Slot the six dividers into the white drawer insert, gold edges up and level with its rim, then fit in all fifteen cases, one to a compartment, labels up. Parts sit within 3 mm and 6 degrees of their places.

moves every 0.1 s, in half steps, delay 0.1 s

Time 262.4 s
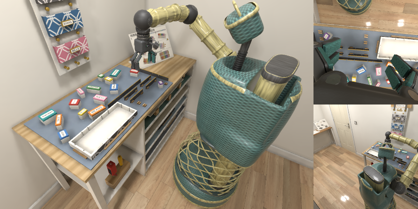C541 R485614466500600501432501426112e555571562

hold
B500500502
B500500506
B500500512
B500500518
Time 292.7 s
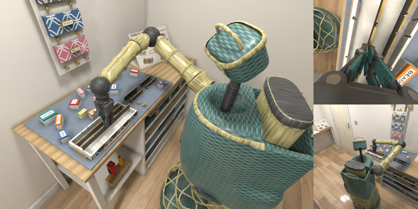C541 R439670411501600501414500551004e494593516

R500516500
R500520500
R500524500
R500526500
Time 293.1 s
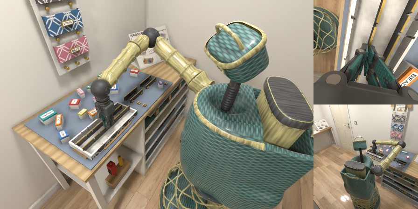C541 R439673411501600501414500551004e493594516

R500522498
R500514498
R500506500
hold
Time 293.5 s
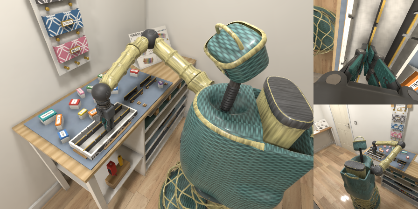C541 R439678411501600501414500551004e492596516

hold
R500502502500500500510
R500500500500500500508
hold
R500492500
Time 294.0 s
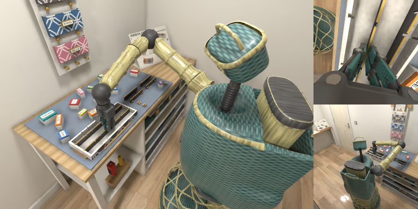C541 R439678411501600501414500551015e492596516

R500476500
R500460502e509490504
R504456509
R509460525500500500506
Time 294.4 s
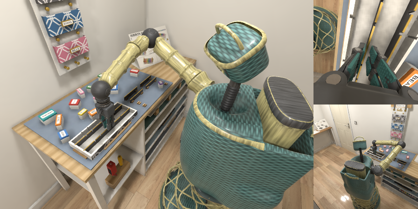C541 R439673411501600501414500551014e493594516

R521476551
R531492575
R537500596
R542500608e590524585
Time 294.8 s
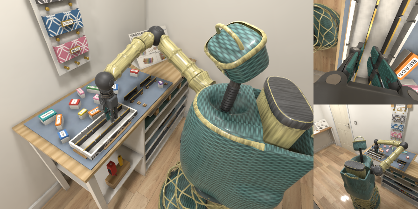C541 R443668422500600500414500551020e503593525

R545498613e598530583
R545500613e601532576
R545500613e606534571
R545500613e608536564
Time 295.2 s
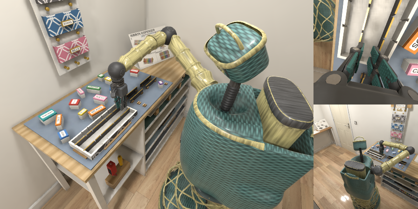C541 R453668446500600500414500551020e524600543

R545500611502500500500e608538556
R541498604e602538547
R536500590
R529502576
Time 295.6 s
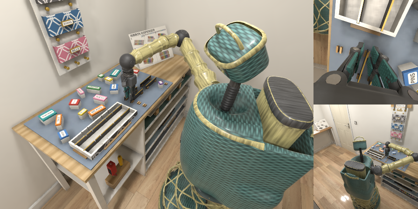C541 R462668468500600500414500551020e549608556

R521504557
R515504542
R509502523
R504500509
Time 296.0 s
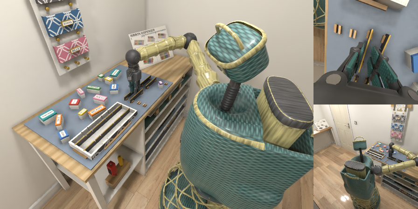C541 R468668483500600500414500551020e562614560

hold
hold
R500500498
hold
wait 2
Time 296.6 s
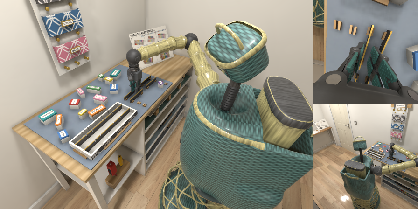C541 R469669486501600500414500551020e563615560

R500518498
R500538498
R500544498
R500538500
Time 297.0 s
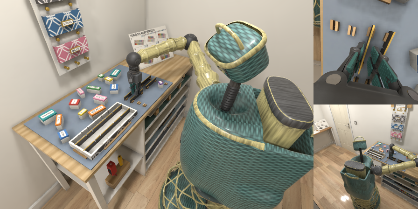C541 R469674486501600500414500551020e563616561

R500524498
R500512498500500502480
R502506498
R502504500
